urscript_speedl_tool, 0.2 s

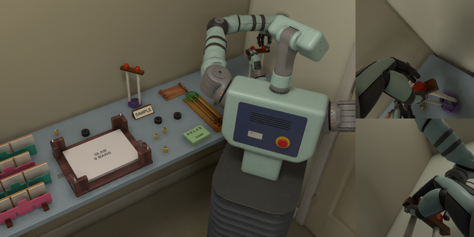R 347 1023 1656, -22 0 97, 0 -100 0, 2, tips 13 29 104, 13 48 106, 6 38 52. L 418 999 1669, 0 100 0, 43 0 -90, 30, tips 13 -18 105, 20 -60 105, 6 -60 105. Base. Camera 1221, 0 66 75, 100 0 0

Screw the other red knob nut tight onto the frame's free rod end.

speedl(in_tool([0.000, 0.000, 0.000, 0.00, 0.00, 0.00]), a=5) # right
rq_move(255) # right
set_thumb([0.000, 0.000, 0.000]) # right
set_index([0.000, 0.000, 0.000]) # right
set_middle([0.000, 0.000, 0.000]) # right
speedl(in_tool([0.001, 0.005, 0.012, 0.00, 0.00, 0.00]), a=5) # left
rq_move(189) # left
set_thumb([0.000, -0.010, 0.000]) # left
set_index([0.000, 0.010, 0.000]) # left
set_middle([0.000, 0.010, 0.000]) # left
set_base([0.000, 0.000, 0.00])
